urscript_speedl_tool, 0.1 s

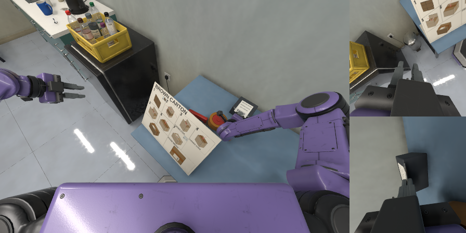R 386 673 403, 63 34 70, -23 94 -25, 2. L -394 426 362, 42 76 50, 12 50 -86, 24. Base. Head 0 60. Camera 756, 0 87 50, 100 0 0

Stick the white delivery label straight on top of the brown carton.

speedl(in_tool([-0.001, -0.068, -0.049, 0.00, 0.00, 0.00]), a=5) # right
rq_move(255) # right
speedl(in_tool([0.067, 0.026, 0.030, -0.11, -0.16, -0.13]), a=5) # left
rq_move(189) # left
set_base([0.000, 0.000, 0.00])
set_head([0.00, 0.00])
